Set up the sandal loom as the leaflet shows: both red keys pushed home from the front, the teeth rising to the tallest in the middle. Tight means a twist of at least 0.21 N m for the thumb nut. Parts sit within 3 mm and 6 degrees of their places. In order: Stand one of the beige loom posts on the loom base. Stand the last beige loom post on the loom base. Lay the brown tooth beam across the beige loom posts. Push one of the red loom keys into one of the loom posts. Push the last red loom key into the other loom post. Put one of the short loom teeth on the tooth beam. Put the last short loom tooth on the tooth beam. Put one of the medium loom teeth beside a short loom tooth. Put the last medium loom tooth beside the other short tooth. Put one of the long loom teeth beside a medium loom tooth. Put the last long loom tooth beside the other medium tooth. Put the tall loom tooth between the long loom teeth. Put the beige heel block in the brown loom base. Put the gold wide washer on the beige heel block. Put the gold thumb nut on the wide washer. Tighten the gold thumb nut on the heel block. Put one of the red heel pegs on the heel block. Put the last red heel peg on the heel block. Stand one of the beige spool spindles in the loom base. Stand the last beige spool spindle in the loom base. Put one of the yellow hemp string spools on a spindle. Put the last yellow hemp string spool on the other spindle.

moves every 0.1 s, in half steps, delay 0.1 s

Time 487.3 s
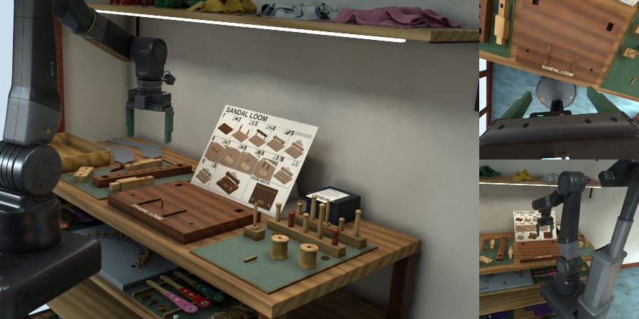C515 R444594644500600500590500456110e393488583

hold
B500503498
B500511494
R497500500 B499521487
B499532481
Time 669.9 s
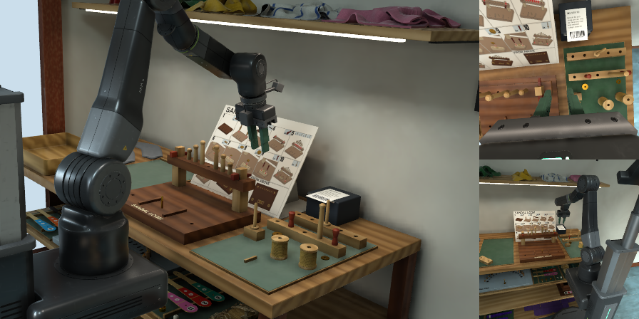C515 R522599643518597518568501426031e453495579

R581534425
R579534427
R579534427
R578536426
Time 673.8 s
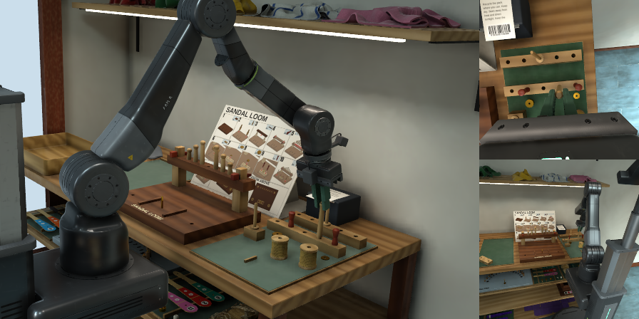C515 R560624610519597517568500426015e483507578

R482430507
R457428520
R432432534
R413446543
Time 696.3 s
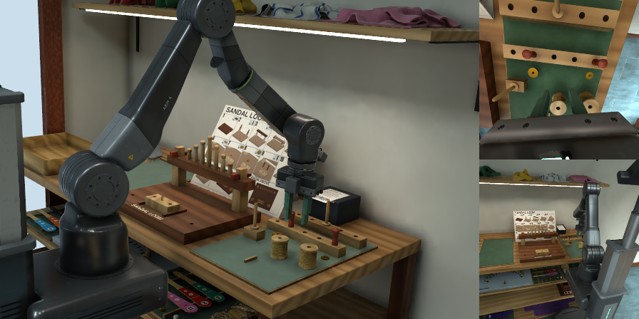C515 R545634602499600504580503440038e483508580

R571532458494526498500
R554524468496518499500
R536516479
R522510487500504497500
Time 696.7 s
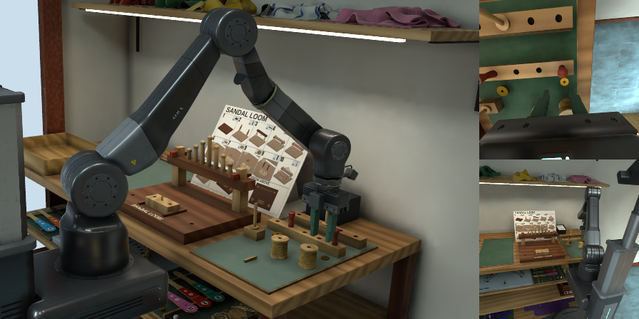C515 R560641594499600500568501427038e495516580

R510504493
R502500497
hold
hold
hold
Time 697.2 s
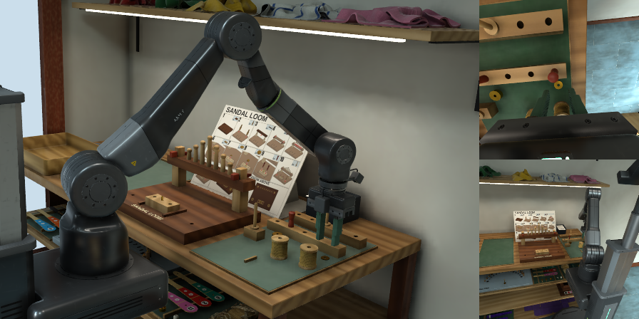C515 R562642593500600500568500426038e498518579

hold
R496500502
hold
hold
R497498500
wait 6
R497502500
R498516499
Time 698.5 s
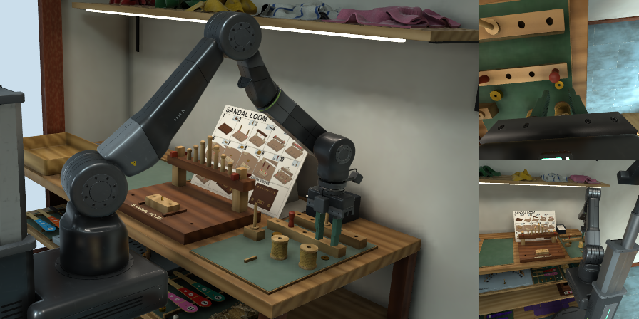C515 R562642593500600500568500426038e497518579

R497532498499500502500
R498538499
R498534499
R497526500
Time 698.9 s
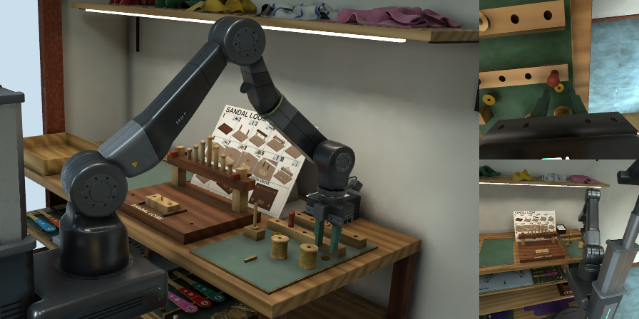C515 R562648593499600500568500426038e500522581

R497516500
R497510500
R498506499
R498504499
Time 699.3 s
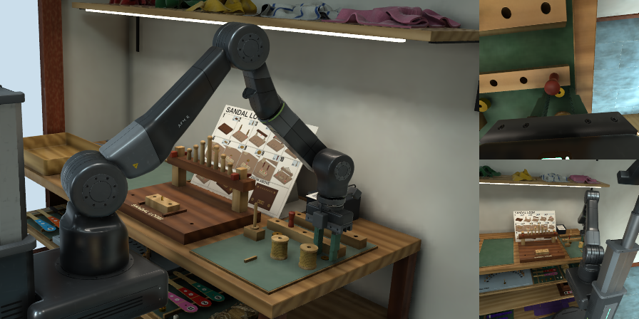C515 R562653593499600500568500426038e502524582

hold
R497500500
R497500500500500500462
hold
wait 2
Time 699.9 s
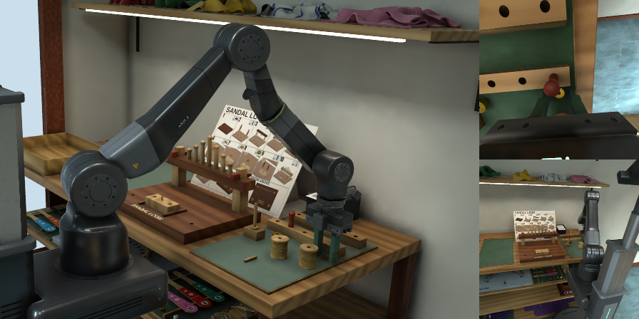C515 R562653593499600500568500426038e503524582

hold
hold
hold
hold
R494478501
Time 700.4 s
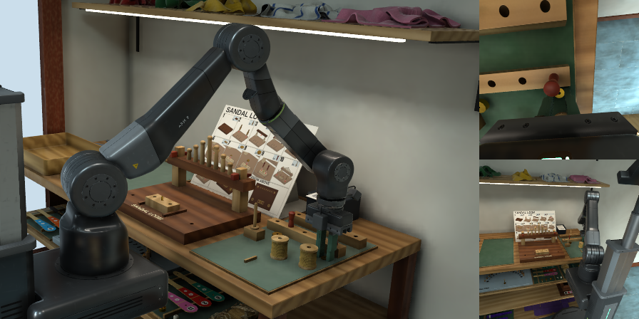C515 R562653593499600500568500426021e503524582

R488454506
R466434519
R440432533
R422436541
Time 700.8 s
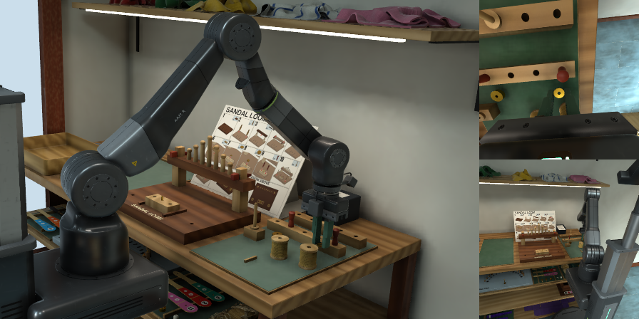C515 R557643596500600500568500426021e497519581

R415444547
R414450548
R412454547
R411456549
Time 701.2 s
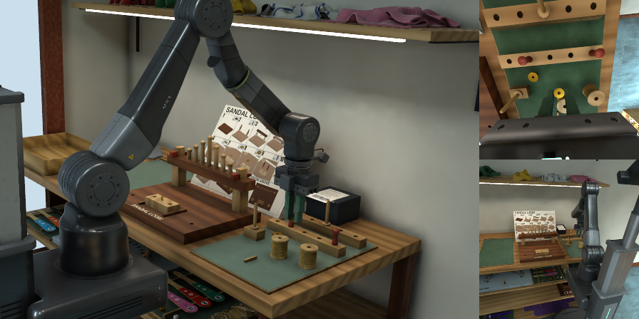C515 R537631607500600499568500426021e477505582

R410460550
R407466551
R407470551
R407476551
